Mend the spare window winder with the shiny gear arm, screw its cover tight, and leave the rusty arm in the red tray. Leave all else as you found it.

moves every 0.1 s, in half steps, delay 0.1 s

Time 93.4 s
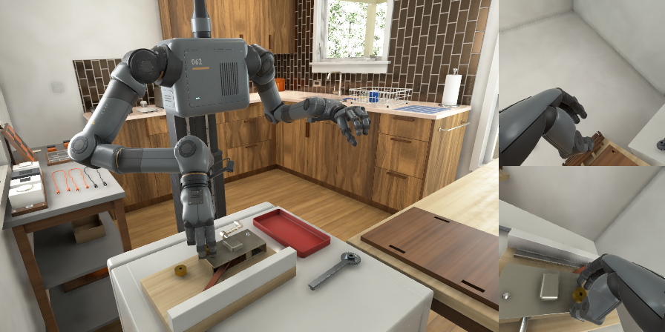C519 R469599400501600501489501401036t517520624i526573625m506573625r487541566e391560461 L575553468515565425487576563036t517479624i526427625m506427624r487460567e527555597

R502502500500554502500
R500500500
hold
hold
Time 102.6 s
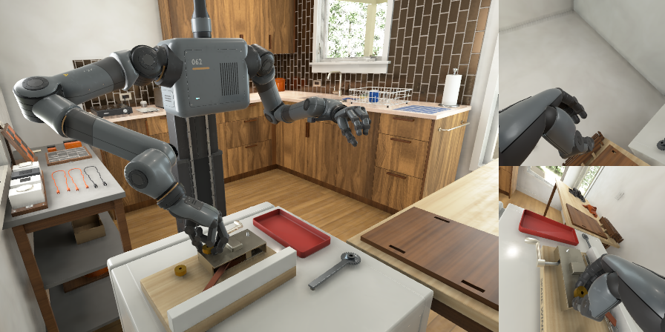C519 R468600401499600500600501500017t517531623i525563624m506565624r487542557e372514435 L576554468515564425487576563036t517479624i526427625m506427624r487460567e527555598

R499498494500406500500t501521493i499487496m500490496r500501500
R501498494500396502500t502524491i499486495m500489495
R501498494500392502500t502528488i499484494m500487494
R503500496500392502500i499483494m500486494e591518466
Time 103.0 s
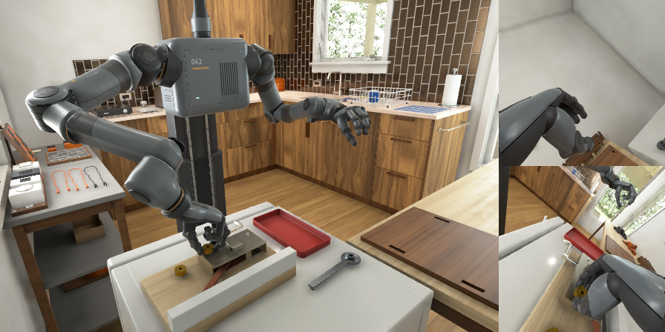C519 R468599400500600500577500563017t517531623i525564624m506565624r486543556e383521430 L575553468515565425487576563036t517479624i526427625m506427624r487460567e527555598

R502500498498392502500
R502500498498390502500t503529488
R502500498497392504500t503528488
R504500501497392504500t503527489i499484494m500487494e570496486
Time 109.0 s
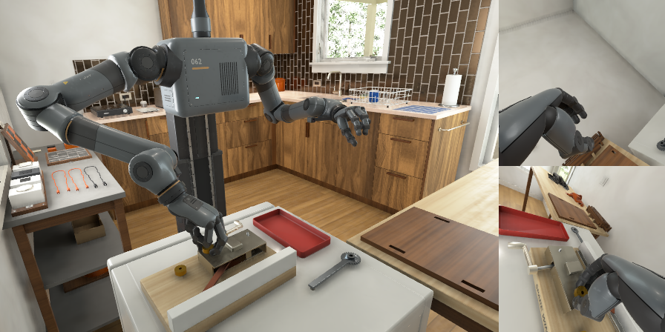C519 R468600400499600500599501486016t518531622i525564623m506565624r487541558e370517438 L575553468515565425487576563036t517479624i526427625m506427624r487460567e527555598

R499496494498418502500t502523491i499490497m500488495
R501496494500412500500t502527489i499487496m500486494r500501499
R501498494500404500500t502530487i499485495m500484493r500501500
R503498495500396502500t503533484i499483494m500483492
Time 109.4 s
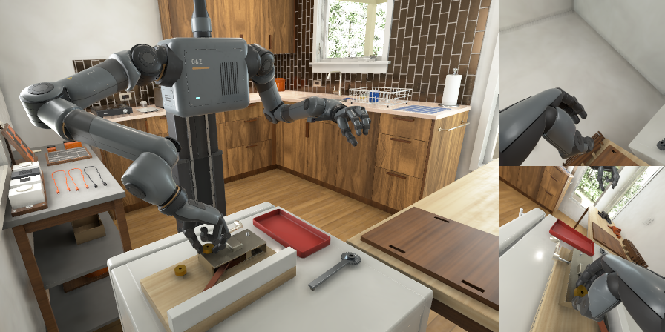C519 R468599400500600500591500541016t518532622i525565624m506565624r487542556e376518433 L576553468515564425487576563036t517479624i526427625m506427624r487460567e527555598

R503498496500392502500t503533484
R502498498500392502500
R502500498498394502500
R502500500498392502500t503532485e587502473
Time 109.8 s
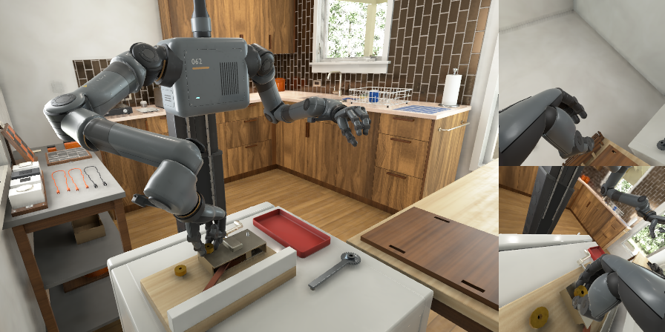C519 R468599400500600501536499593016t518532622i525564624m506565624r486543557e393524426 L576554468515565425487576563036t517479624i526427625m506427624r487460567e527555598

R502500500497390504500t502531485i499484494
R502500500497390504500t502530487i499485495m500484493
R502500502498416502500
R502500502500458502500t503529487i499486495m500485493
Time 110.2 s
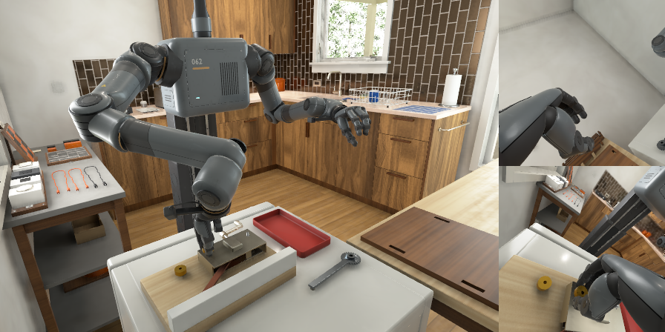C519 R468599400500600501459500591016t517532622i525564623m506565623r486543557e409525422 L576554468515565425487576563036t517479624i526427625m506427624r487460567e527555598

Rt503528488
Rt502527488i499488496m500486494
hold
R502500502500498500500t501514495i500494498m500493497e501492496
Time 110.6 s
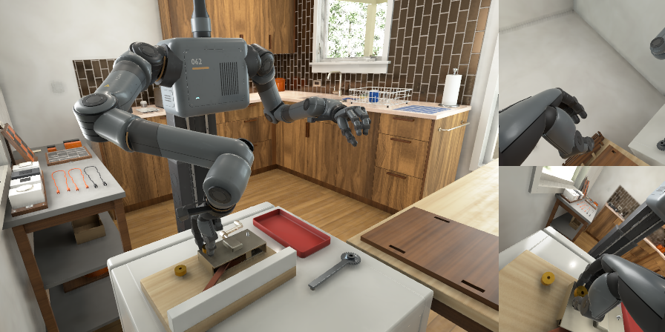C519 R468599400500600501450499587016t517531622i525564623m506565623r486543557e412525422 L576553468515565425487576563036t517479624i526427625m506427624r487460567e527555598

R500500502500494500500t500501500i500499500m500499500e501490496
R500498502498492500500t500499500i500501500m500501500e503488495
R502498502498492500500t500499500i500502500m500502500e503486495
R500496500500518500500t500499500i500502500m500502500e495486495
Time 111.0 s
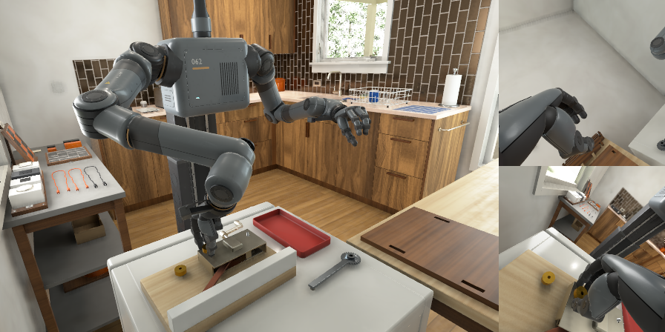C519 R468599400500600500446500584021t517528623i525565624m506566624r486543557e413522421 L576553468515564425487576563036t517479624i526427625m506427624r487460567e527555598

R500494500500566500500t500499500i500503500m500503500
R498496500502602498500t499492500i501508501m500506501r500499504
R498498500502612498500i501510501r500499505
R496498497502612498500t500494501i501507501r500499505
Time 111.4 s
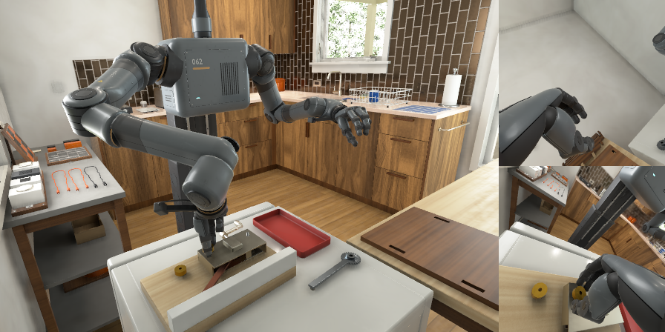C519 R468598400499600500506500600033t517523623i526572624m506571624r487542560e403522422 L576554468515565425487576563036t517479624i526427625m506427624r487460567e527555598

R498498498500612498500i500501500r500499505
R498498500500612498500i500498500r500499505
R500496502501612496500r500499504
R500496502501606496500
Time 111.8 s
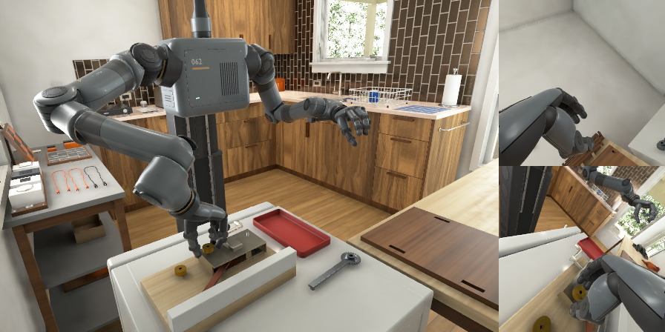C519 R468598400499600500571501570036t517520624i526574625m506572624r487541565e388520427 L576554468515565425487576563036t517479624i526427625m506427624r487460567e527555598

R498498502501598496500
R500500502500588498500
R501500504500580498500
R505500507501574496500e462518537
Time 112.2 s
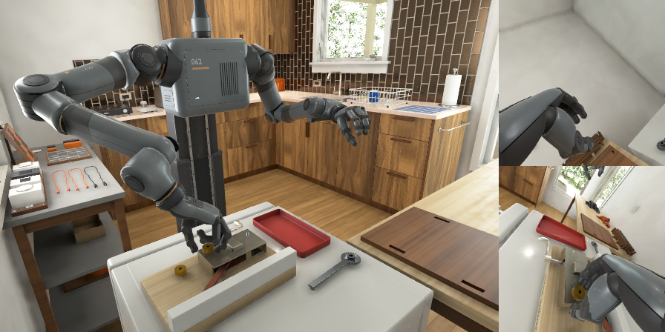C519 R468598400498600501600502499036t517520624i526573625m506573624r487540566e372512435 L575553468515565425487576563036t517479624i526427625m506427624r487460567e527555598

R505500507501572496500e464570556
R503500505500580498500
R500500500498588500500
R500500498498596500500
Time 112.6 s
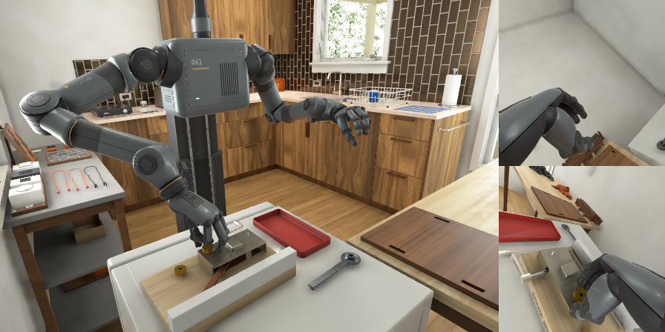C519 R468598400499600502587501451036t517520624i526573625m506573624r487540566e368524443 L575553468515565425487576563036t517479624i526427625m506427624r487460567e527555598

R500500498498606500500
R500502498498612500500
R500504498500614500500
R500506498500612500500
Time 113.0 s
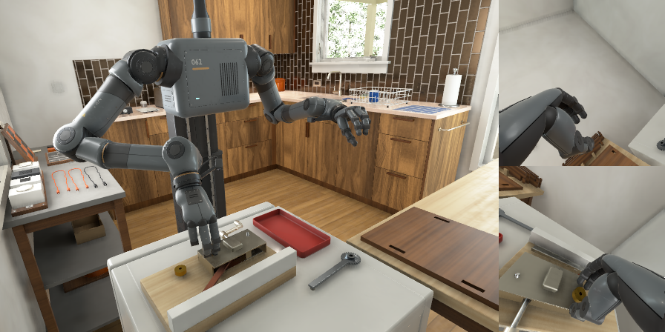C519 R468598400501600501526501403036t517520624i526573625m506573624r487540566e375547456 L575553468515565425487576563036t517479624i526427625m506427624r487460567e527555597

R500506498500614502500e617566516
R502504500500590502500
R504500501500544502500
hold
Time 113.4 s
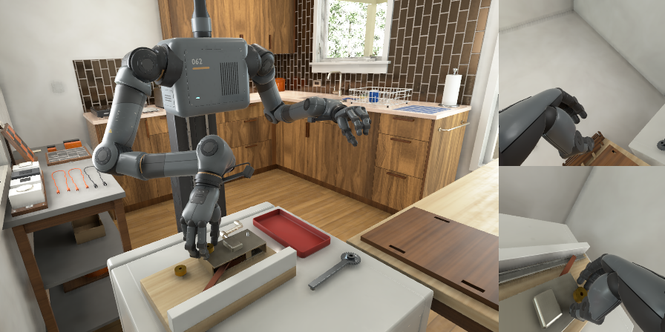C519 R469599400501600500456501410036t517520624i526573625m506573624r487540566e398562461 L576554468515565425487576563036t517479624i526427625m506427624r487460567e527555598

hold
hold
hold
R500500500500496502500t500504500i500497500m500497500
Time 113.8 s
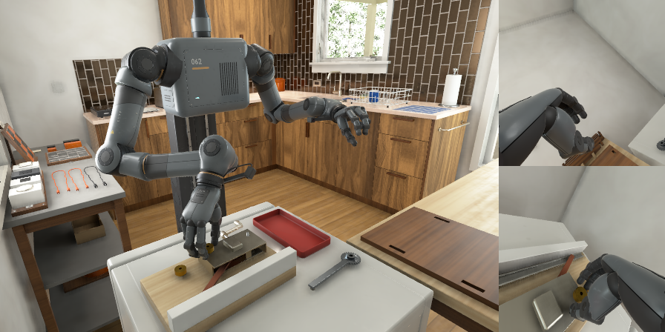C519 R469599400500600500456500410036t517520624i526573625m506573624r487540566e398562461 L575553468515565425487576563036t517479624i526427625m506427624r487460567e527555598

R500500500500492500500t500506500i499492500m500495500
R500500500500492500500
R498500500500492500500t500505500m500495500
R500500500500492500500t500505500i500496500m500495500
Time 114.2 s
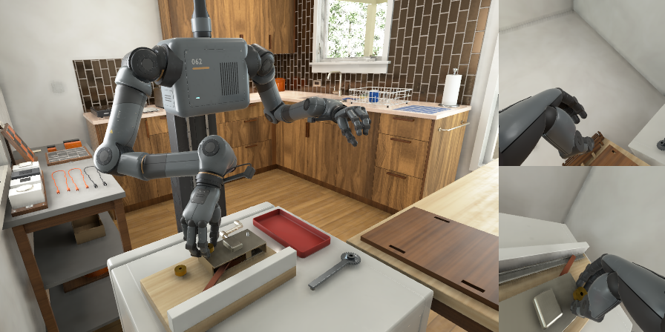C519 R469599400500600500461500408024t517526624i525566625m506567624r487540566e397562461 L575553468515565425487576563036t517479624i526427625m506427624r487460567e527555598

R500500500500492500500t500500499i500499500m500501500
R500500500500492500500t501513496i500494498m500496498r500500499
R498500500500486500500t503528489i499487495m500489494r500500497
R498498502500452500500t505539482i498481493m500482492
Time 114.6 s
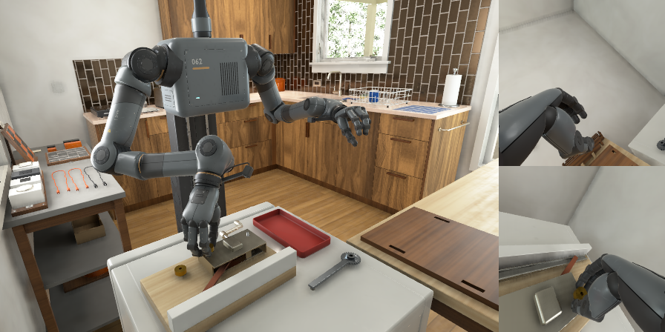C519 R469599400500600501469500405018t517529623i525563624m506564623r487540565e394561461 L576554468515565425487576563036t517479624i526427625m506427624r487460567e527555598

R498496502500414502500t506544476i498478491m500480490r500500497e409448485
R498496500498396502500t506546473i498476489m500479489r500500497
R498496500498392500500t506545474i498475489m500477489
R498494500498392500500t505541478i498477491m500479491r500500497
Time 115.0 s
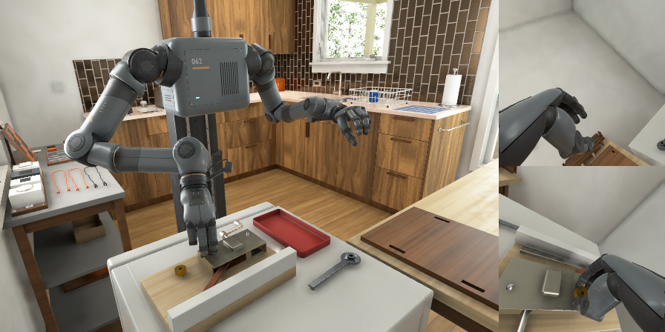C519 R469599401499600501528501404015t517531622i525563624m506564623r487540562e380552458 L575553468515564425487576563036t517479624i526427625m506427624r487460567e527554598

R498496500500392500500t505536482i498480492m500482492r500500497
R500496500500400500500t504530487i499484494m500485493
R498496500500406500500t504524491i499488496m500488495r500501497
R498496498498414500500t503517495i499492497m500492497
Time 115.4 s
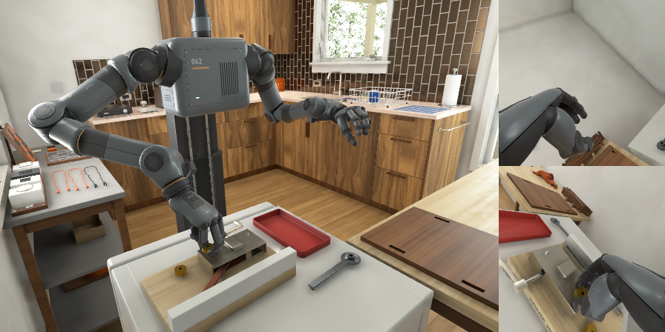C519 R468599401499600501587501450016t516531622i525562624m506565624r487540559e368531448 L575553468515564425487576563036t517479624i526427625m506427624r487460567e527555598

R497496493498422500500t502510497i500494498m500494498
R497496493500424500500t501508498i500496499m500496499r500501499
R497498493500418502500t500511497i499493498m500494498r500502499
R499498494500412502500t500519494i499488496m500490496r500501500
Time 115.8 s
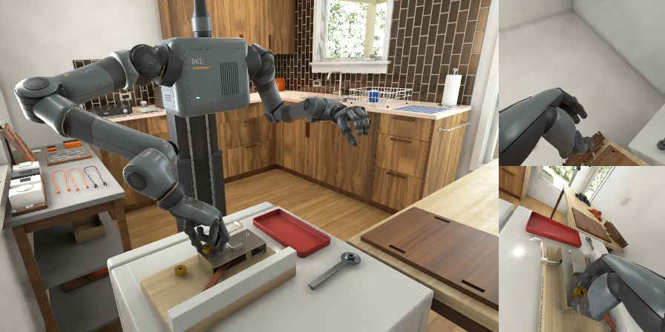C519 R468599400499600500599501516018t518530623i525564624m506565624r486542556e374516434 L576554468515564425487576563036t517479624i526427625m506427624r487460567e527555598

R499498494500404500500t502530488i499482494m500485493
R501498496500396500500t502531487m500484493
R501498496498392502500t502531486i498481493m500483492
R503500496498394502500t502530487m500484493
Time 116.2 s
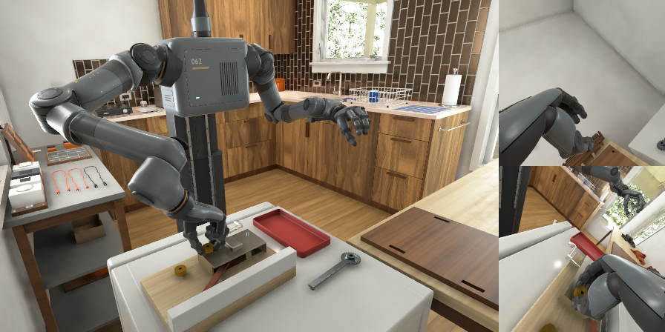C519 R468599400500600500562500579016t518531623i525563624m506565624r486543557e388522428 L575553468515565425487576563036t517479624i526427625m506427624r487460567e527555598

R503500496500392502500t502527489i499483494m500485494
R502500498500392502500t501524491i499486496m500487495
R502500500497392504500t501521492i499488496m500489495
R502502500497392504500t501518494i499490497m500490496e566494485
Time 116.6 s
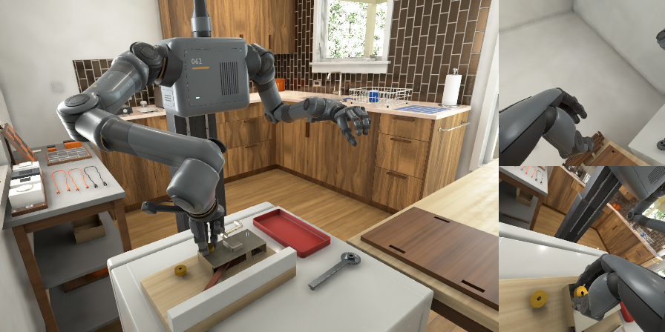C519 R468598400500600501487499599016t517531623i525563625m506565624r486543557e406525423 L576554468515565425487576563036t517479624i526427625m506427624r487460567e527555598

R502500500498414502500t500515495i499491497m500492497
R502500500500456502500t500514496i499492498
hold
Rt500517495i499491497m500492497
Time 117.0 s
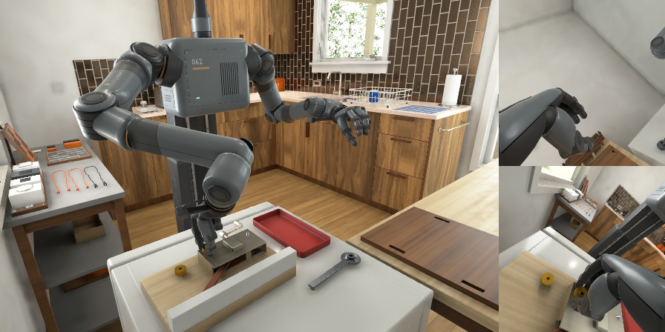C519 R468598400500600501450499587017t517530623i525563624m506564624r486543557e412524421 L576554468515565425487576563036t517479624i526427625m506427624r487460567e527555598

Rt501520493i499489496m500490496
R502500500500498500500t500510497i500495498m500495498
R502500500500494500500t501500500i500501500m500500501
R502500500500492500500t500499500i500501500m500501500
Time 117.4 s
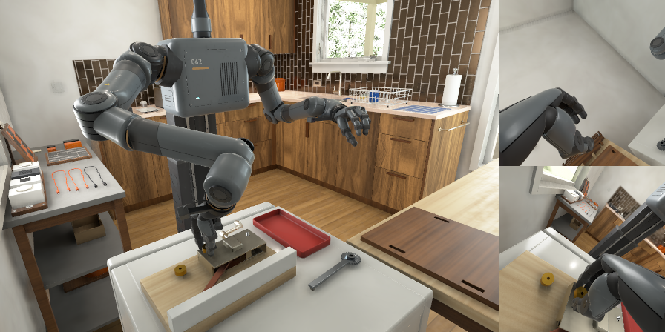C519 R468598400499600501448499586018t517529623i525563624m506565624r486543557e412524421 L575553468515565425487576563036t517479624i526427625m506427624r487460567e527555598

R502498500498492500500t500498500i500502500m500502500e501490496
R500498500500520500500t499498500i500502500m500502499e491480494
R500496500500566498500t500497500i500502500m500503500
R498496498500600498500t500493500i501508500m500507500r500499504
